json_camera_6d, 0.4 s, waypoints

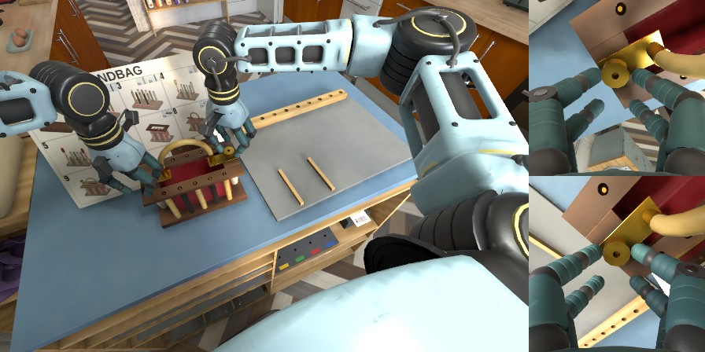R -77 -74 561, 0 59 81, -93 -29 21, 26, tips 18 -21 131, 19 21 131, -19 22 131, -19 -22 131. L -261 16 496, 0 59 81, 100 8 -6, 27, tips 18 22 131, 19 -22 131, -19 -21 131, -19 21 131. Base. Head -31 54. Camera 559, 0 -59 -81
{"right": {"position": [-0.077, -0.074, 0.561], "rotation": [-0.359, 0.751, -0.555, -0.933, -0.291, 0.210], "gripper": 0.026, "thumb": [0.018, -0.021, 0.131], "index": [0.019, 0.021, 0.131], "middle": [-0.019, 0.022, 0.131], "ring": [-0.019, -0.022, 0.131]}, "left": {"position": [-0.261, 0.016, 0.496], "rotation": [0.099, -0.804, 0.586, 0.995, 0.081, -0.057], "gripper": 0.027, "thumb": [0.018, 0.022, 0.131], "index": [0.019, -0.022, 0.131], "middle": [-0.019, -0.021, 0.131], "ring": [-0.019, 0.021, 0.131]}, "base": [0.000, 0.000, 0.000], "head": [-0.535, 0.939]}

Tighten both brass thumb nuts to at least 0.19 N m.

{"right": {"position": [-0.072, -0.072, 0.560], "rotation": [-0.624, 0.630, -0.461, -0.781, -0.507, 0.365], "gripper": 0.006, "thumb": [0.018, -0.010, 0.127], "index": [0.019, 0.003, 0.125], "middle": [-0.019, 0.003, 0.125], "ring": [-0.019, -0.004, 0.125]}, "left": {"position": [-0.267, 0.013, 0.498], "rotation": [0.439, -0.725, 0.531, 0.899, 0.355, -0.258], "gripper": 0.019, "thumb": [0.018, 0.016, 0.131], "index": [0.019, -0.018, 0.130], "middle": [-0.019, -0.013, 0.130], "ring": [-0.019, 0.014, 0.130]}, "base": [0.000, 0.000, 0.000], "head": [-0.536, 0.939]}
